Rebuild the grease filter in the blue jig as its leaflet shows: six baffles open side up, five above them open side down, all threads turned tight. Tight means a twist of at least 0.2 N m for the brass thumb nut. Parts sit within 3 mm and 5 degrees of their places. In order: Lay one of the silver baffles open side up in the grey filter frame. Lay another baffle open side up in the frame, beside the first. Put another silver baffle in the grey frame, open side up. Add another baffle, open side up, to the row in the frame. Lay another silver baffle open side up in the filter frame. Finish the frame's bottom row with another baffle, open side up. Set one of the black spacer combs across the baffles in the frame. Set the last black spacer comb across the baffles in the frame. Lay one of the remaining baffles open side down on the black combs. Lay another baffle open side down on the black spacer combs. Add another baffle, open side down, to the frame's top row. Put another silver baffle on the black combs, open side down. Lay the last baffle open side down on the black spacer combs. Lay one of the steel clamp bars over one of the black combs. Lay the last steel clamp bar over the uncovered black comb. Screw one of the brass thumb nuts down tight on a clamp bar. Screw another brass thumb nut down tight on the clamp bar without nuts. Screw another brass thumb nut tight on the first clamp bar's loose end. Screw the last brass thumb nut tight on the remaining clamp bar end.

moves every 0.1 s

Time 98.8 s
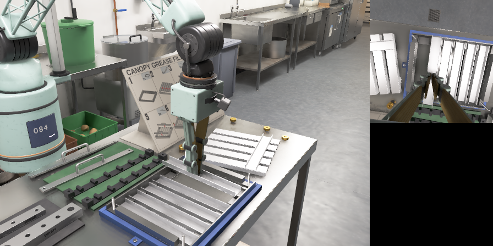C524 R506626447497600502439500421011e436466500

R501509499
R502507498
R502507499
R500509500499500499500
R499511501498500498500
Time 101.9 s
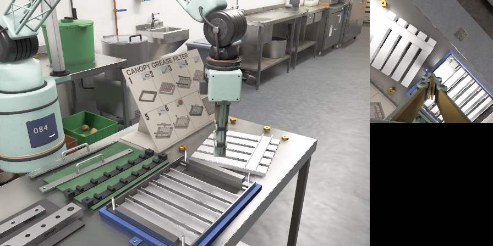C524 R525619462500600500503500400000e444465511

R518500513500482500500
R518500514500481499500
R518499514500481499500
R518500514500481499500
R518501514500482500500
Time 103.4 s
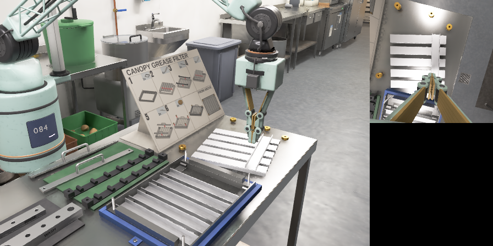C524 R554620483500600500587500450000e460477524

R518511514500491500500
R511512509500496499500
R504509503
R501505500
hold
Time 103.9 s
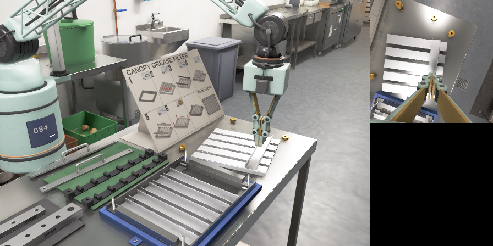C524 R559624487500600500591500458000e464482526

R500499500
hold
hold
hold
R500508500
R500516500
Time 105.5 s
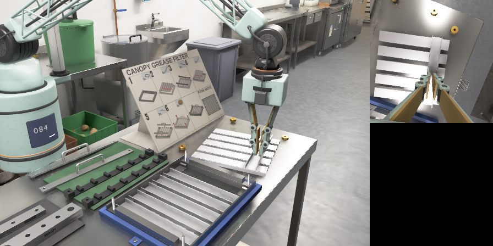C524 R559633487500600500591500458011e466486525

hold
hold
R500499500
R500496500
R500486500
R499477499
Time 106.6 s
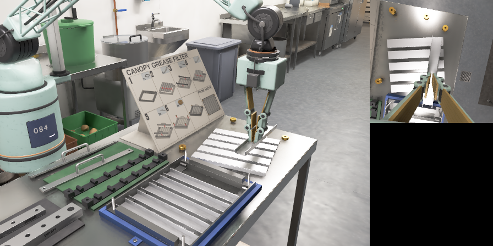C524 R553619483500600499579500439011e460477525

R485495489500518501500
R485499489500519501500
R484499489500519501500
R484498489500519501500
R484499489500518501500
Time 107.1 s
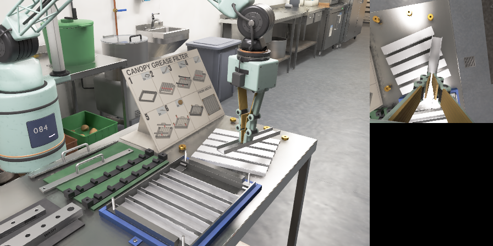C524 R545618478499600500554500416011e455472521

R484500489500518501500
R484500490500518501500
R484500489500519501500
R484500489500519501500
R484499489500518501500
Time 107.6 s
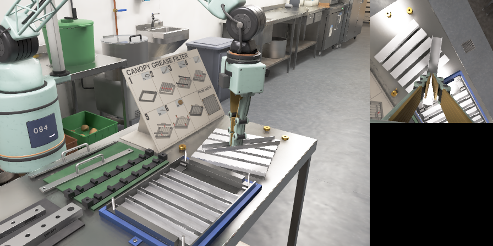C524 R537618472498600500523501403011e451469518

R484499490500518501500
R484500489500519501500
R484501489500519501500
R484500489500518501500
R484499490500518501500
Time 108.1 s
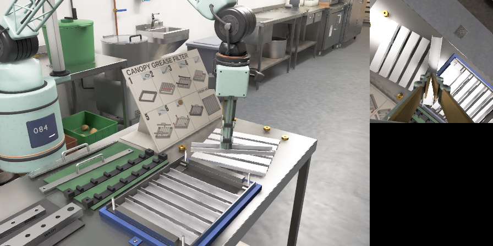C524 R529618467498600501489501401011e447467514

R484499489500518501500
R484500489500519501500
R485499489500519501500
R484500490500519501500
R484501489500518501500
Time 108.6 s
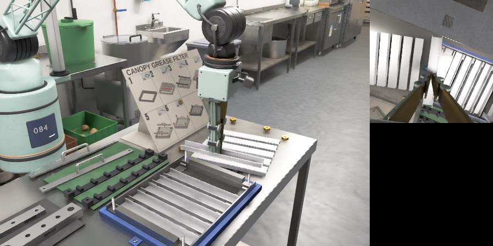C524 R520618461497600502456501410011e442464511

R484504489500517501500
R484509489500514501500
R483515490500511501500
R488517492500506501500
R494514496
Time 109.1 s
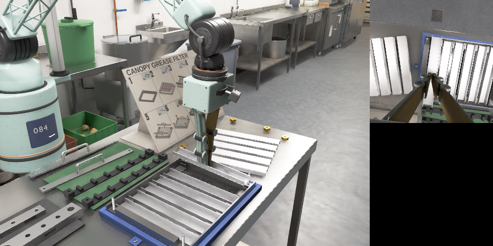C524 R513624456497600503439501421011e440465506

R499507499
R500502500
hold
hold
hold
R500503500
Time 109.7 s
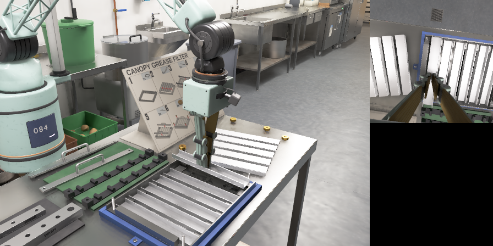C524 R513626456496600503439500421011e441466505

R500507500
R501509499
R502507499
R502507499499500499500
R500509500499500498500
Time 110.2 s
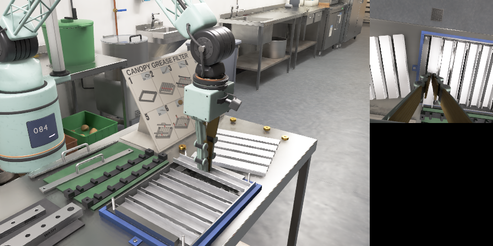C524 R513629456497600503439500421011e442468504

R499511501498500497500
R499513501498500497500
R499510501498500498500
R499507500
R500503500
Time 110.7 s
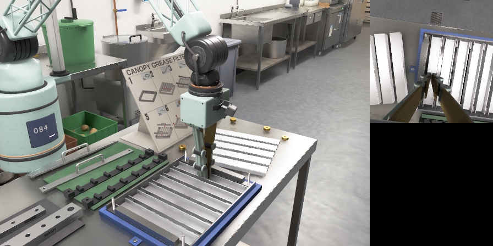C524 R513635456500600500439500421011e442469504

hold
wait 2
R500501500500500500494
R500501500500500500494
R500501500500500500494
hold
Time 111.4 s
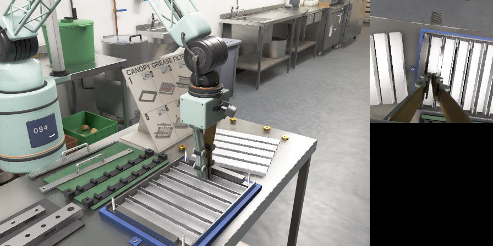C524 R513635456500600500439500421002e442469504

R500499500500500500495
hold
R500494500
R500484500
R500477500
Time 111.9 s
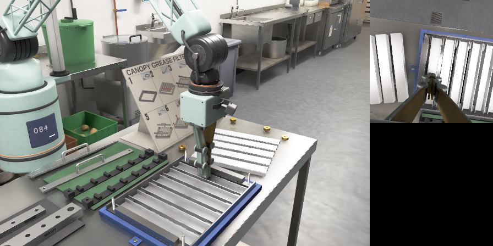C524 R513632456500600500439500421000e441467505

R500479500
R501488500
hold
hold
hold
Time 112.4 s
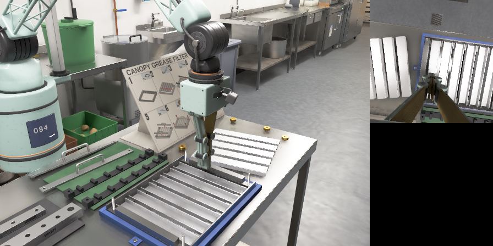C524 R513626456500600500439500421000e439464506

hold
R494489500500500500540
R485479499500500500540
R469477499500500500540
R455486499500500500540
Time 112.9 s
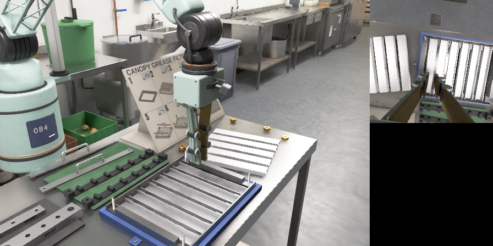C524 R507620456501600500439500421025e434458507

R445495499500500501540
R443497499500500501528
R445500498
R444501498
R444501499
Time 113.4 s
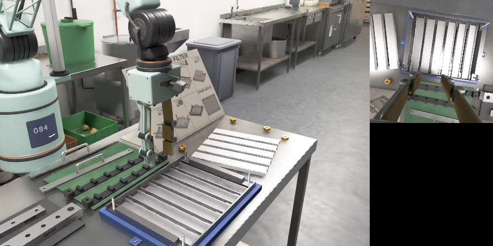C524 R478619455502600499439500421067e418445507

R447503499501500502500
R457510499
R468518499
R483520500
R493516500
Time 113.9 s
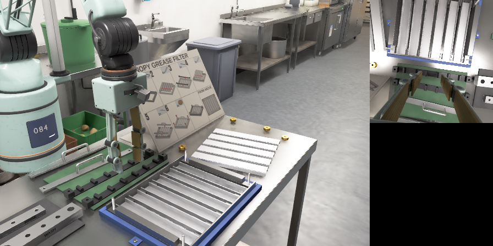C524 R459625455501600500439501421067e410443502

R498508500
R500503500
hold
hold
hold
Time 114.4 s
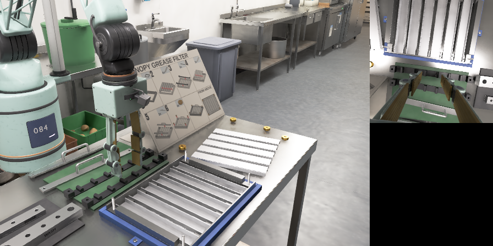C524 R458627455500600500439500421067e412444501

hold
R500509500
R500517500
R501518500
R500512500
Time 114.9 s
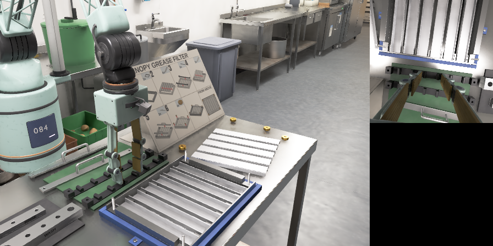C524 R458633455500600500439500421067e414447499

hold
R500502500
hold
hold
R500501500500500500481
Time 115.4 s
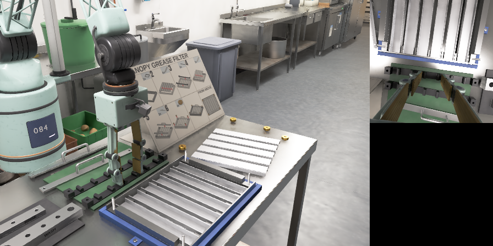C524 R458633455500600500439500421067e415448499

hold
R500500500
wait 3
R500500500500500500490
R500498500
R500494500
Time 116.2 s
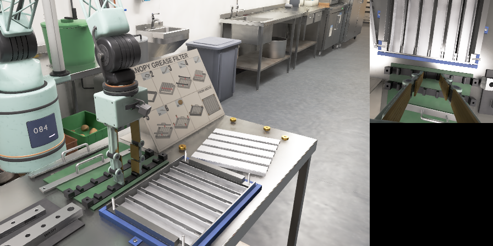C524 R458633455500600500439500421056e415448499

R500482500
R501471499
R508460495
R518460488
R532472479
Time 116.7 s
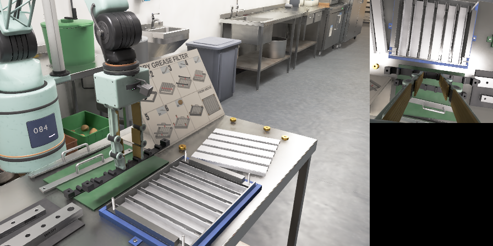C524 R462618453500600499439500421056e409441505

R543489471
R550501467
R550502468
R549501468
R549501468
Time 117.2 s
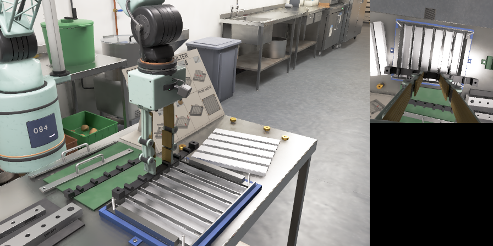C524 R485615438498600501439500421056e421454497

R549501468
R549502469
R549502468
R548503469
R542506473
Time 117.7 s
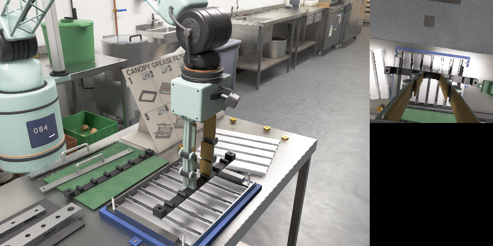C524 R510615421498600502439500420056e434473489

R534510478
R522513486
R511513493
R503509498
hold
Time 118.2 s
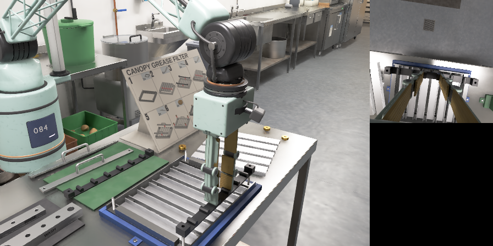C524 R520620415499600500439500421056e440484485

hold
hold
R501500500
hold
hold
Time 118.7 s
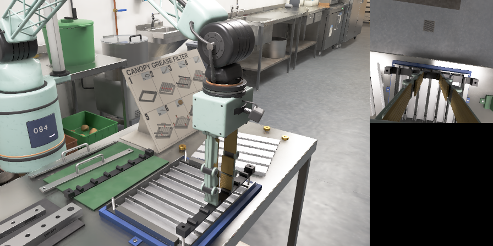C524 R520620415500600500439500421056e440484485

hold
hold
R500503500
R500505500
R500508500
R500509500
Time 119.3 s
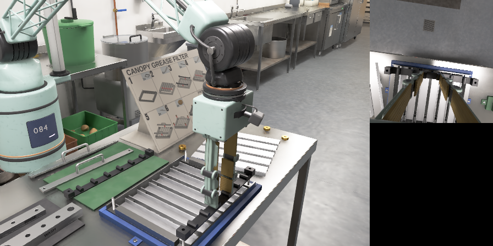C524 R520623415500600500439500421056e440485485

R500515500
R500520500
R500518500
R500512500
hold
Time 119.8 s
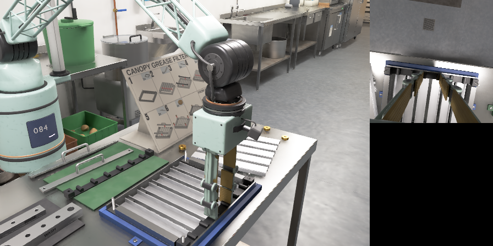C524 R520630415500600500439500421056e442489483

R500502500
hold
hold
R500500500500500500511
hold
hold
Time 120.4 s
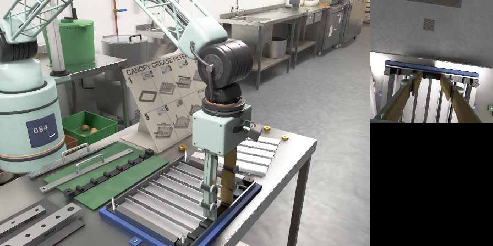C524 R520631415500600500439500421067e442489483

hold
R500498500
R498488501
R494476504
R481470512
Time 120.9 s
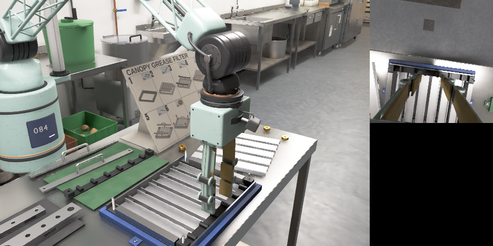C524 R518624416500600499439500420067e440485484

R468474521
R458485527
R454494530501501501500
R453500530501502502500
R453500530501502502500
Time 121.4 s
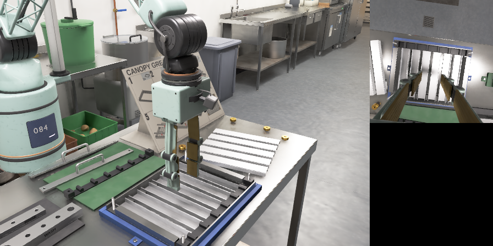C524 R496619430501600498438499422067e428463493

R453499530
R452500530502501502500
R452499530502502502500
R453500530
R453500530502501502500
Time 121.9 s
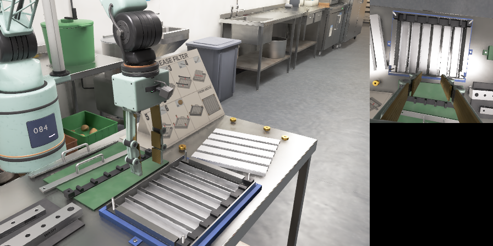C524 R472619446502600498436500423067e415447501

R453501530502501502500
R453501529502502502500
R455503528
R463511523
R473518517
